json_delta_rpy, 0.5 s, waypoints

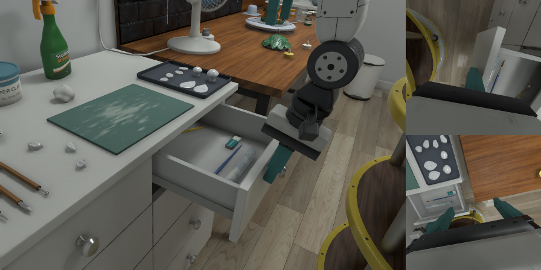R 587 -231 330, 0 0 -100, 0 -100 0, 110. L 443 101 80, 20 0 -98, 98 0 20, 0. Camera 355 607 467, 38 -76 -53, -87 -49 8

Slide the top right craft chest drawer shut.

{"right": {"position": {"x": 0.4, "y": 0.1, "z": -0.2}}, "left": {"position": {"x": 66.4, "y": -0.1, "z": -3.6}, "rotation": {"roll": 0.2, "pitch": -13.2, "yaw": 0.0}}}
